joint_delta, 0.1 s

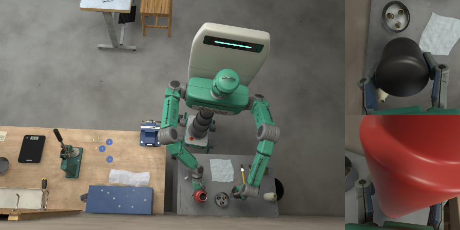R joints 106 1 43 84 -154 -40 121, 695 11 134, 82 27 -50, 31 -95 0, 73. L joints 133 -1 7 73 -4 -60 135, 621 241 250, 0 -1 -100, -79 -61 0, 71. Torso joints 433. Base. Camera 785 -237 1865, -36 -2 -93, -16 99 4

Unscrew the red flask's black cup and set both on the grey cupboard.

R494514490460498545485486 L456525484507487552478487 T501 B500500500
